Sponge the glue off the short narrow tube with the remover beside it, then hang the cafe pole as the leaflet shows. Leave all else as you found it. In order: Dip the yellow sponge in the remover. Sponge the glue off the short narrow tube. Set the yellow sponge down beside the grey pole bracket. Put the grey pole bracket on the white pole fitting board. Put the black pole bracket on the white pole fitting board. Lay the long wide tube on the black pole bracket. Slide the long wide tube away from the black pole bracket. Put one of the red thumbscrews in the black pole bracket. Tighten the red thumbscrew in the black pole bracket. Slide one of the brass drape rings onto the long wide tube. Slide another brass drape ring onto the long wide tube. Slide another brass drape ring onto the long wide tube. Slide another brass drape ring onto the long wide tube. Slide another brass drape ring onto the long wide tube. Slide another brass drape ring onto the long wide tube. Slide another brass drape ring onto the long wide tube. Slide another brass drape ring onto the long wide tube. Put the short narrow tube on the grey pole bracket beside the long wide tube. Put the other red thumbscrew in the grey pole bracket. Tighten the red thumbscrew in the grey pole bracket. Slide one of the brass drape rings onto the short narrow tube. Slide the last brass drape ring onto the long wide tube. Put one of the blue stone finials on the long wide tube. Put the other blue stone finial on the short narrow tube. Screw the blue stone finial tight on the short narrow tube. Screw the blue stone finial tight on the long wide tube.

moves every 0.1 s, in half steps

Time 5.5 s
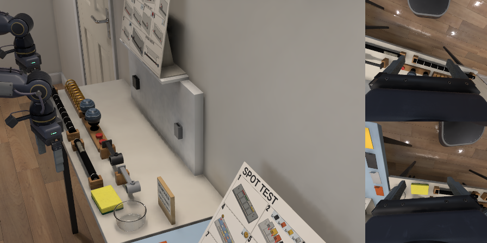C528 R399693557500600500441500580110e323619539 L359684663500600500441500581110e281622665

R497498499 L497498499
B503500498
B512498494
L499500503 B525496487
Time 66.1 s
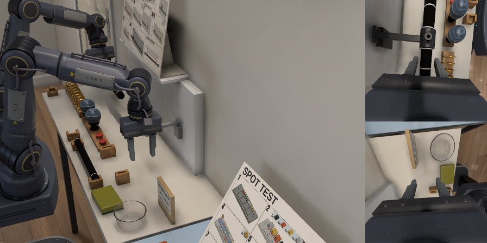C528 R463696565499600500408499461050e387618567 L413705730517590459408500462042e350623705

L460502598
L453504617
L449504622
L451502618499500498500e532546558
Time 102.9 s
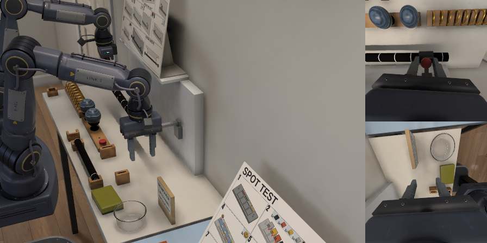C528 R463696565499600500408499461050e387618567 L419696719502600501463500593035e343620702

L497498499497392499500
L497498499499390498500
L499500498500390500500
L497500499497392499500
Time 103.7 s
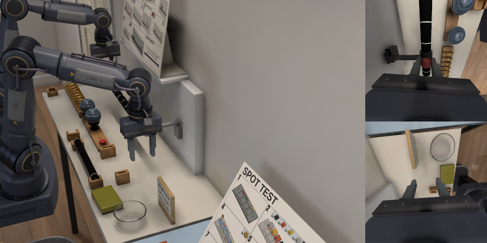C528 R463696565499600500408499461050e387618567 L419696719502600501406502466025e344618696

L497498499500504500500
L497498499500532500500
L497498499500536500500
L497498499500536500500
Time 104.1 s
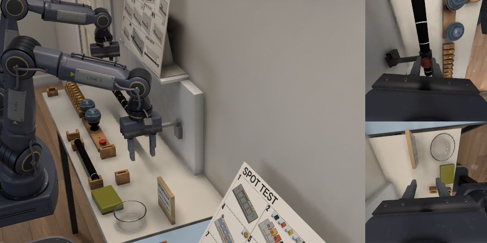C528 R463696565499600500408499461050e387618567 L419696719502600501401502483024e344619697

L497498499500536500500
L497498499500536500500
L497498499500536500500
L497498499500536500500
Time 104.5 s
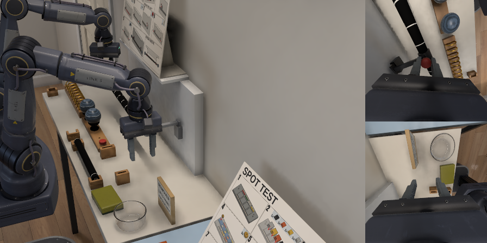C528 R463696565499600500408499461050e387618567 L419696719502600501401501510024e344619698

L497498499500536500500
L497498499500536500500
L497498499500540500500
L497498499502566499500
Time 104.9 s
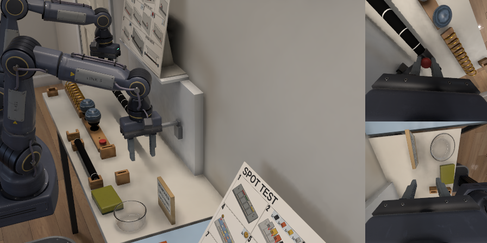C528 R463696565499600500408499461050e387618567 L419696719501600501409501542024e344619699

L497498499502592499500
L497498499502606499500
L497498499502610499500
L497498499502610499500
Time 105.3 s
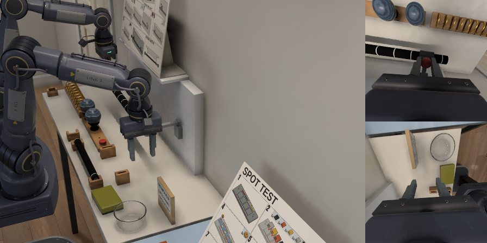C528 R463696565499600500408499461050e387618567 L419696719501600501465500594024e343620701

L497498499502604499500
L497498499500580500500
L497498499500466500500
hold
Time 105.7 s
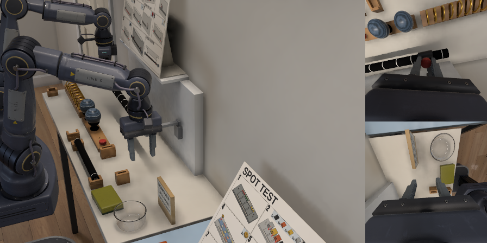C528 R463696565499600500408499461050e387618567 L419696719501600501481499598024e343620702

hold
hold
hold
L497498499500498500520
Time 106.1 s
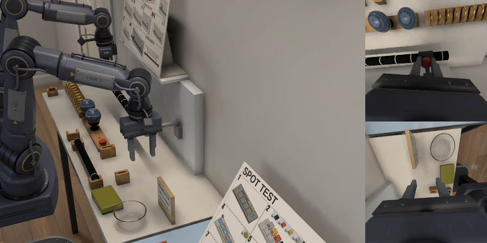C528 R463696565499600500408499461050e387618567 L419696719501600501479499598024e343620702

hold
hold
hold
L498500501
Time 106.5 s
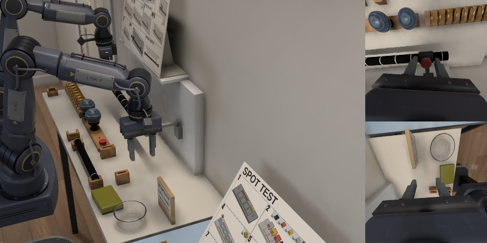C528 R463696565499600500408499461050e387618567 L418696719501600501478499598044e343620702

hold
L497494499
L493480497
L482470494500496500500
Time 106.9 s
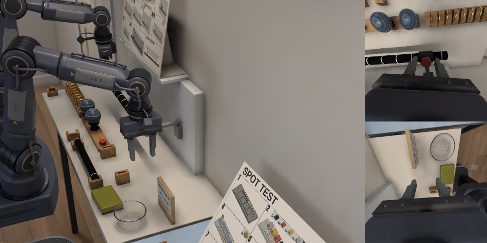C528 R463696565499600500408499461050e387618567 L418693719501600501478499598044e342620702

L467470492500488500500
L451476490498472501500
L434486489498452501500
L428498491498434501500
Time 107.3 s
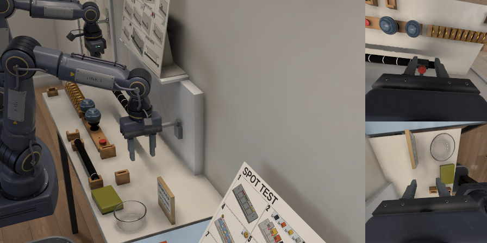C528 R463696565499600500408499461050e387618567 L406689717501600501453500588044e332618701

L432508497498418501500
L443516503498410501518
L452522506498404501500
L459526507500402500500
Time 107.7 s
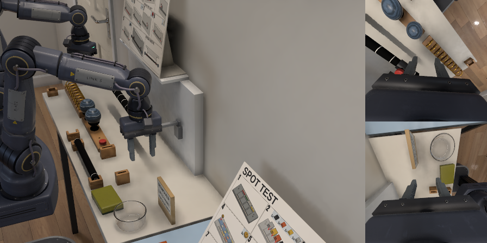C528 R463696565499600500408499461050e387618567 L396693717500600500412500548045e321619701

L466532507500404500500
L473544510500406500500
L482558513500414500500
L487574513500430500500
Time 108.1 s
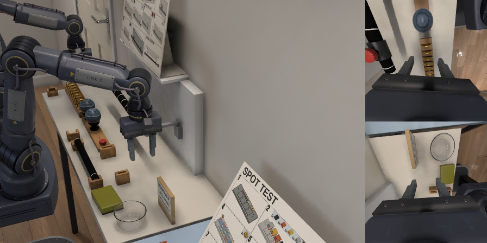C528 R463696565499600500408499461050e387618567 L391702719500600500402500482062e318619701

L490586514500456500500
L491582512500478500500
L494558509500492500500
L495532503
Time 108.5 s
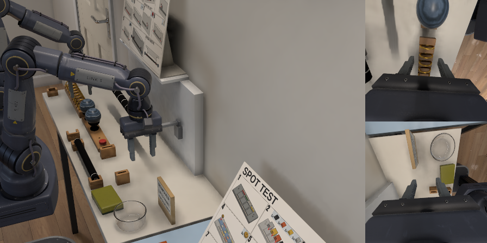C528 R463696565499600500408499461050e387618567 L389718722500600500408500460062e326619702

L496514500
hold
hold
hold
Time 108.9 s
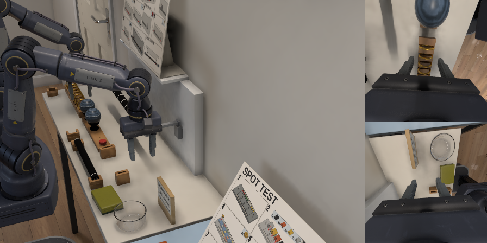C528 R463696565499600500408499461050e387618567 L389720722500600500408500461062e326619702

hold
L500498500
L502498499
hold
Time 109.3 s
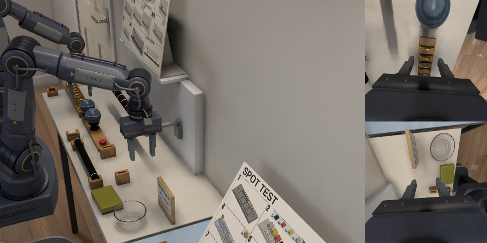C528 R463696565499600500408499461050e387618567 L389720722500600500408500461062e327619702

hold
hold
L497508499
L497518499
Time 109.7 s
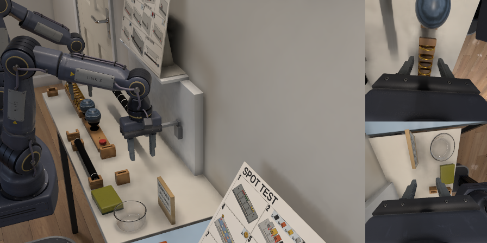C528 R463696565499600500408499461050e387618567 L389722722500600500408500461062e327619702

L496532500
L496542500
L496538500
L497524499502500499478
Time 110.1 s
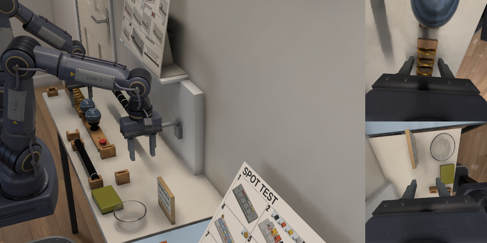C528 R463696565499600500408499461050e387618567 L389729722500600500408500461062e332619703

L497510499
L498502501
hold
hold
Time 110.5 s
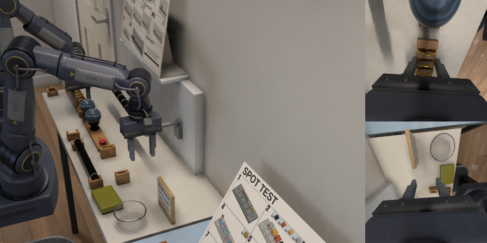C528 R463696565499600500408499461050e387618567 L389730722500600501408500461046e333619703

hold
L499496498499500498493
L499482498499500498504
L497460499
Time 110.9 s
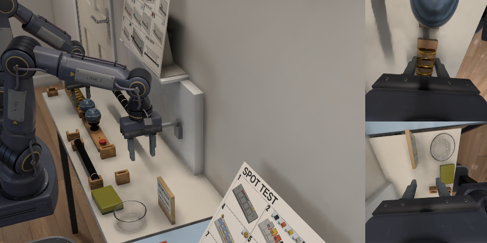C528 R463696565499600500408499461050e387618567 L389729722501600500408501461046e332619703

L498426501
L501396497
L507384489
L519392474
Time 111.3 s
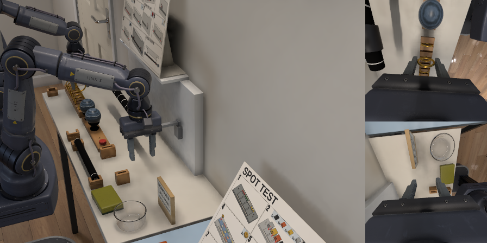C528 R463696565499600500408499461050e387618567 L390707721501600500408501461046e320619701

L543426445
L563462416
L571490395
L568500382
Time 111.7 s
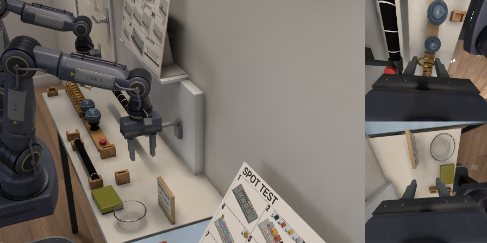C528 R463696565499600500408499461050e387618567 L402699705500600500408501461046e326618701

L562504376
L559504371
L556504371e575498458
L554504372
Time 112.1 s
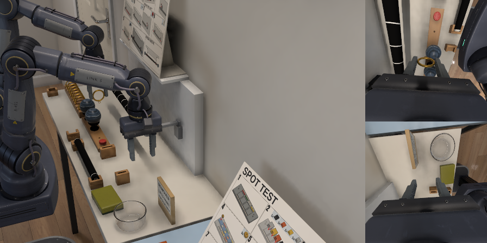C528 R463696565499600500408499461050e387618567 L415700678500600500408500461046e342617695

L553506373
L553506373
L552506376
L554506372
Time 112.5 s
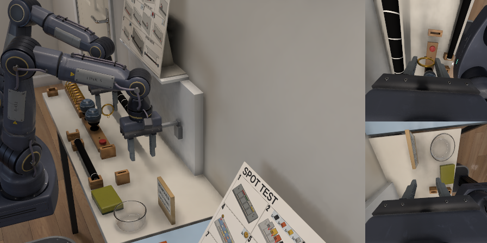C528 R463696565499600500408499461050e387618567 L428702648500600500408500461046e358620682

L554506375
L553504377
L559504402
L565504431
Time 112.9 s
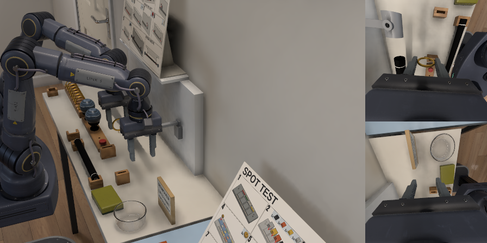C528 R463696565499600500408499461050e387618567 L441703624500600500408500461046e373627665

L574502475
L578500512
L565498528
L542498521500500500500
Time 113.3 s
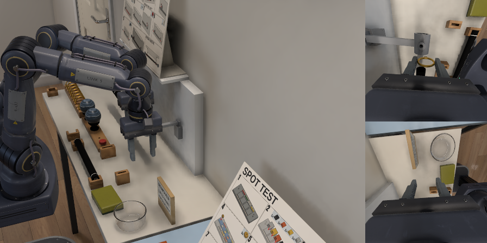C528 R463696565499600500408499461050e387618567 L455703625500600500408500461046e384637660

L521498511
hold
hold
hold
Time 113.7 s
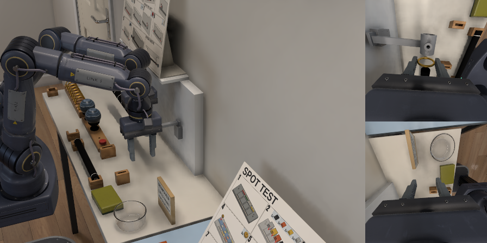C528 R463696565499600500408499461050e387618567 L458703626500600500408500461046e387639659

hold
hold
L497498502
hold
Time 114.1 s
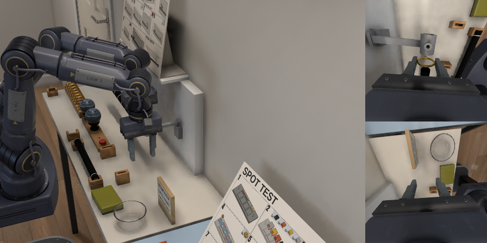C528 R463696565499600500408499461050e387618567 L458703626500600500408500461046e387639659

hold
hold
L490498518
L479498539
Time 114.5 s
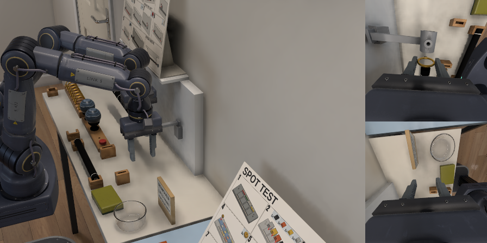C528 R463696565499600500408499461050e387618567 L457703628500600500408500461046e386638660

L467496572
L458496599
L452496615
L447498620e446464576
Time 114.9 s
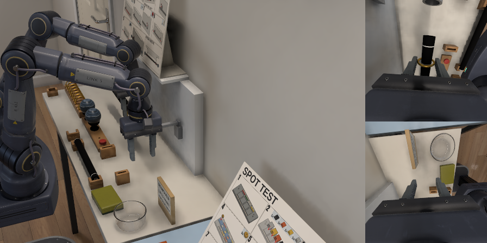C528 R463696565499600500408499461050e387618567 L448703650501600500408501461046e376629673

L445496624e445470574
L447496623501500502500e444476565
L448496624e444480558
L447498623e444484554
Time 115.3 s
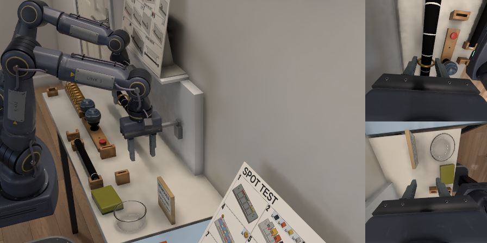C528 R463696565499600500408499461050e387618567 L437703676500600500408500461046e364623688

L445498624e445488551
L447498620
L452498615
L456498600
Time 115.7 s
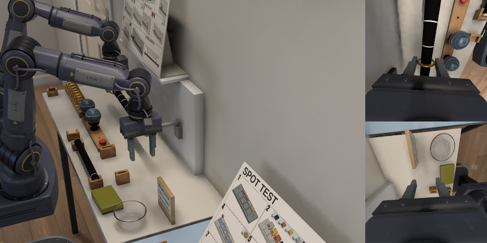C528 R463696565499600500408499461050e387618567 L426703701500600500408500461046e352621698

L468500574
L481504542503500501516
L492504517
hold
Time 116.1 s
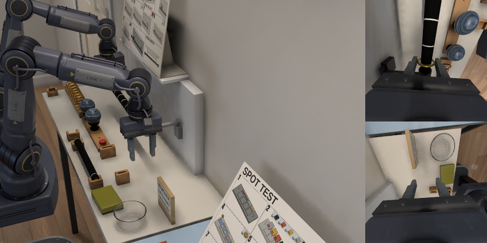C528 R463696565499600500408499461050e387618567 L423703709500600501408500461049e348621700

hold
hold
hold
hold
